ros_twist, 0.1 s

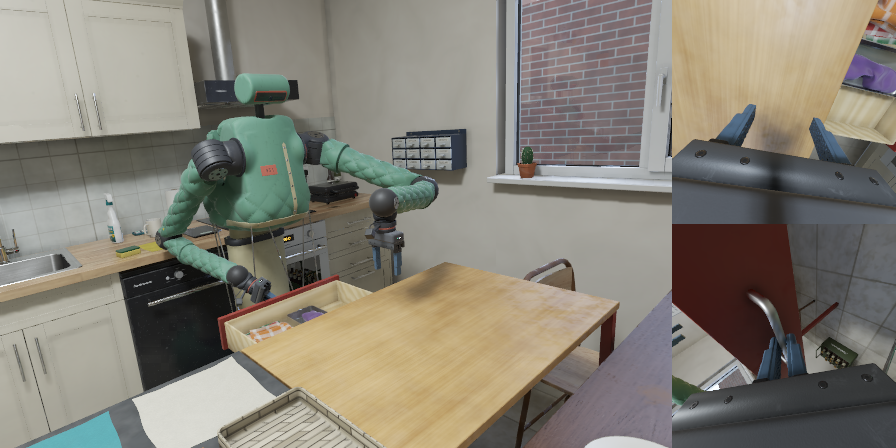R 306 -151 48, 74 42 -52, -57 -1 -82, 10. L 763 -14 260, 0 0 -100, -100 0 0, 76. Base. Camera 1664 -899 707, -77 60 -23, 63 78 -8

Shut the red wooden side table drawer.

right_twist: {linear: {x: 0.049, y: 0.003, z: 0.000}, angular: {x: 0.00, y: 0.00, z: 0.00}}
right_gripper: {position: 0.000}
left_twist: {linear: {x: 0.000, y: 0.000, z: 0.000}, angular: {x: 0.00, y: 0.00, z: 0.00}}
left_gripper: {position: 0.076}
cmd_vel: {linear: {x: 0.000, y: 0.000}, angular: {z: 0.00}}
